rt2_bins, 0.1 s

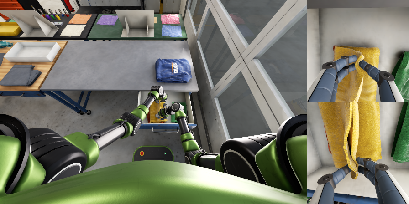R 420 -66 741, 2 17 -98, 0 -98 -17, 2, tips 0 -16 145, 12 4 146, -12 3 146. L 581 -59 746, 14 17 -97, -1 -98 -18, 2, tips 0 10 145, 12 -10 146, -12 -9 146. Base. Head 0 62. Camera 98 -1 1649, 47 0 -88, 0 -100 0

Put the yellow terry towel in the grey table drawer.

0 128 125 124 125 128 128 255 128 128 128 128 128 128 128 128 128 128 125 124 125 128 128 255 128 128 128 128 128 128 128 128 128 128 128 128 128 128
